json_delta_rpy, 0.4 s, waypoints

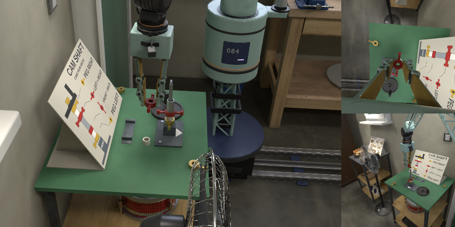R 822 -357 214, 3 -2 -100, -9 -100 1, 35. Camera 1955 -280 979, -81 -1 -59, -3 100 3

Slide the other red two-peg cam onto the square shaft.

{"arm": {"position": {"x": -76.4, "y": 56.0, "z": 66.4}, "rotation": {"roll": 0.9, "pitch": 1.4, "yaw": 4.1}, "grip": 0.01}}
